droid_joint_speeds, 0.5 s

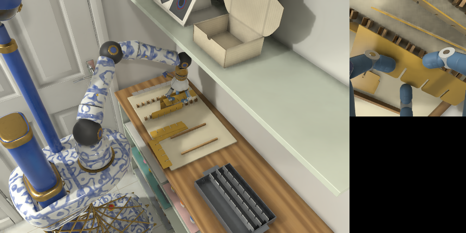R joints -42 53 -61 87 54 74 -19, 564 80 90, -5 12 -99, 99 -15 -7, 42, tips 0 -26 131, 28 13 133, -28 13 133. Torso joints 540. Base. Camera -113 -831 1126, 41 56 -72, 80 -60 -1

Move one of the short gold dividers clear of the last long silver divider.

[0.43, -0.04, 0.02, 0.08, -0.01, -0.01, -0.48, 0.81, 0.000, 0.000, 0.000, 0.000, 0.000, 0.000, 0.000, 0.000, 0.000, 0.001, 0.000, 0.000, 0.000]
